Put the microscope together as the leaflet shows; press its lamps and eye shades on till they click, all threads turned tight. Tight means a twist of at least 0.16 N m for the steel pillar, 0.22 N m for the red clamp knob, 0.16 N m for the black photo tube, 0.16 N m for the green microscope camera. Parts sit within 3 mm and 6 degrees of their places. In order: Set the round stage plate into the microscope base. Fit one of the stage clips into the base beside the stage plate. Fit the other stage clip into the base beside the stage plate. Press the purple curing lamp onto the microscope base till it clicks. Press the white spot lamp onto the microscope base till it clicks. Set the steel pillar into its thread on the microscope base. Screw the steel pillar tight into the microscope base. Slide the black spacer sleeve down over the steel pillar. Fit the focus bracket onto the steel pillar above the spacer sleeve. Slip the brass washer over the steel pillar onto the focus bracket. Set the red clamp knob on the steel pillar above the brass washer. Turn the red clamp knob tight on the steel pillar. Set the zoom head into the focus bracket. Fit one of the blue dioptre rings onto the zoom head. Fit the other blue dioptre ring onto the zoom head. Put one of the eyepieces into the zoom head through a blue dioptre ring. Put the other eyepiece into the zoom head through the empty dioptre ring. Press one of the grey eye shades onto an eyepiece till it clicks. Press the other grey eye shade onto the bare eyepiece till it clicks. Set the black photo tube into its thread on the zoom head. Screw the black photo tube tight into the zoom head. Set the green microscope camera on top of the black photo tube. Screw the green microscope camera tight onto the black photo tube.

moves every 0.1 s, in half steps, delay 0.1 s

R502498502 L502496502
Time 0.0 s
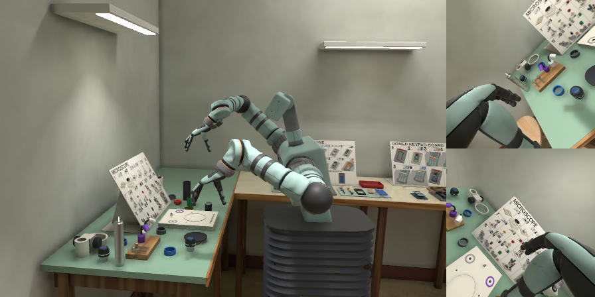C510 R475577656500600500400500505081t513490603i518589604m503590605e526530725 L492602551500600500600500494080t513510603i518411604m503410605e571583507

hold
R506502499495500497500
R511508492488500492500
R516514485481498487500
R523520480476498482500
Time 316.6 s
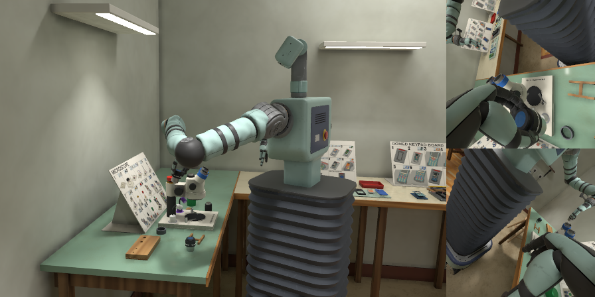C510 R556606730500600500464501407059t512490603i512588604m505537562e632557735 L462591616462593502429472435032t513484604i520439605m506440606e474555533

L584468576476560513500
L587470581474560511500e449474638
L585474581474556511500e462470650
L581478580478548510500e480470649
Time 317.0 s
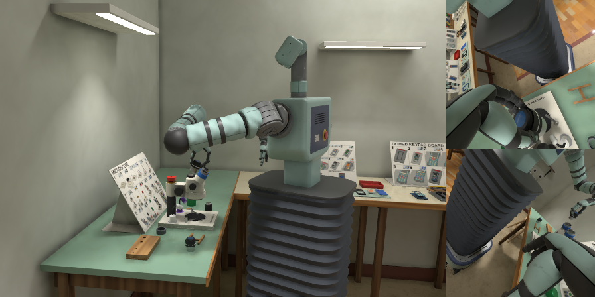C510 R557606730500600500464501407059t512490603i512588604m505537562e632557735 L482585637453588502413454484032t513484604i520439605m506440606e463549562

L567490571481538510500e496476629
L545504554487528507500e508490596
L521516533493518503500
L500522512
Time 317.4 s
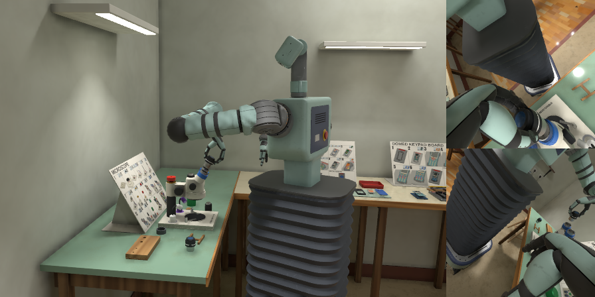C510 R557606731500600500464500407059t512490603i512588604m505537562e632557735 L490587647450586503414450504032t513484604i520439605m506440606e464547584

L492518500500502500500
hold
L500500498
hold
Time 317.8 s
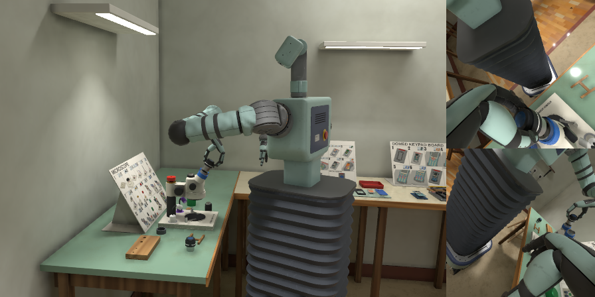C510 R557606730500600500464500407059t512490603i512588604m505537562e632557735 L489589648450586503414450505032t513484604i520439605m506440606e465549584

L502496498
hold
hold
L499496494
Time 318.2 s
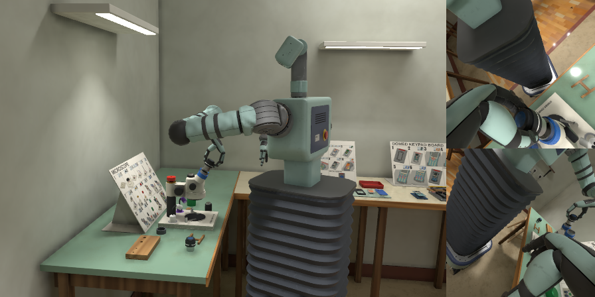C510 R557606730500600500464500407059t512490603i512588604m505537562e632557735 L489589648450586503414450505032t513484604i520439605m506440606e465549584

hold
hold
hold
L501500496
L499502496502500498500
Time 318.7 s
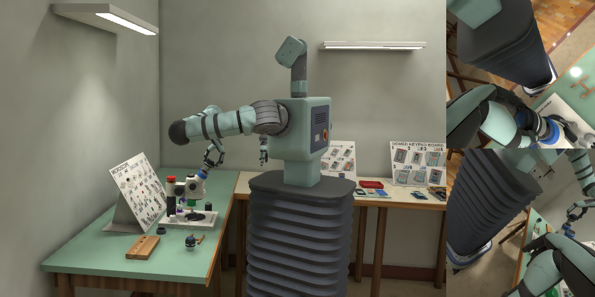C510 R557606730500600500464500407059t512490603i512588604m505537562e632557735 L489590647450586503414450505032t513484604i520439605m506440606e464549584

L497504496
L495506497
L496506499
L496506499
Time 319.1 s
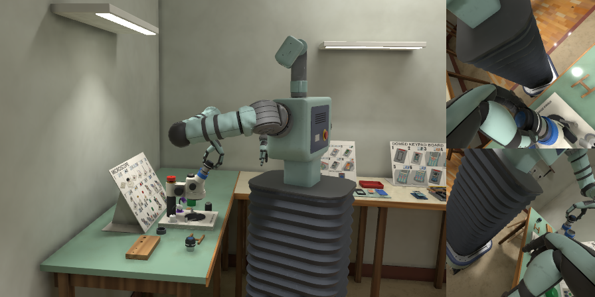C510 R557606730500600500464500407059t512490603i512588604m505537562e632557735 L488591648451587504413451505032t513484604i520439605m506440606e465550583

L495506497
L495506497
L495508497
L497506496
